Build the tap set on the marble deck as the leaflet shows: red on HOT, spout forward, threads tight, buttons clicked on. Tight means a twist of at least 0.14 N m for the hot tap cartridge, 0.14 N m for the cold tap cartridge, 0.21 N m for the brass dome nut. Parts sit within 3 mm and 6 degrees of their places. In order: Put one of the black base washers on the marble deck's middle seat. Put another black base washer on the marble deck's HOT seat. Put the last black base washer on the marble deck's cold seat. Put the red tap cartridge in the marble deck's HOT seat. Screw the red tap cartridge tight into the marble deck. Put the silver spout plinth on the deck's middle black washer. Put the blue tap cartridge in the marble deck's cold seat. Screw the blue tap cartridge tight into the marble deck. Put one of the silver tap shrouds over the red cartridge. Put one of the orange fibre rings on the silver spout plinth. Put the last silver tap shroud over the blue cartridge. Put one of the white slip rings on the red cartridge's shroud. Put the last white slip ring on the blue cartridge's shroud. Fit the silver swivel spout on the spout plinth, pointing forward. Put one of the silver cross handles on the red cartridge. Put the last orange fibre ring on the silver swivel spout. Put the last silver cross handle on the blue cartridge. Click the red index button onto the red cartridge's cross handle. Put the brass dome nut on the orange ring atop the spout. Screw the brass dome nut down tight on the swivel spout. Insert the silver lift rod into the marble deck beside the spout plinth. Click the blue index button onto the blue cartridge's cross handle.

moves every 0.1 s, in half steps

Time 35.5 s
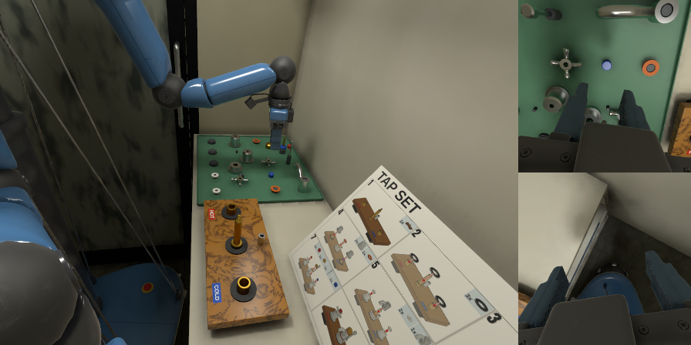C533 R473598259519597484434500425094e406567319 L518596435505600500499500400039e439560430

L516504601501484498500
L515504600500484500500
L515502600501482498500
L516504601501482498500
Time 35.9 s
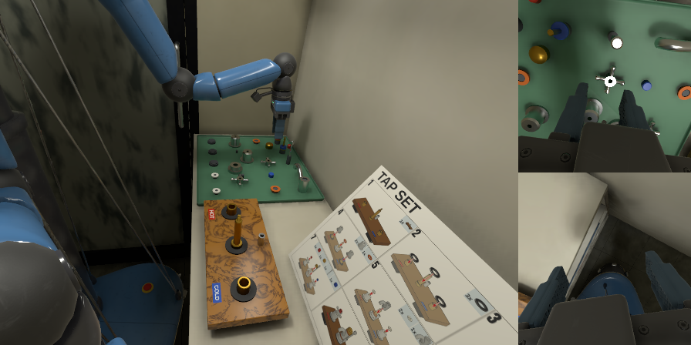C533 R473598259519597484434500425094e406567319 L522598461506600500514499401039e443557438

L516504601502484499500
L515502600502484499500
L515502600501482498500
L515504598501482498500
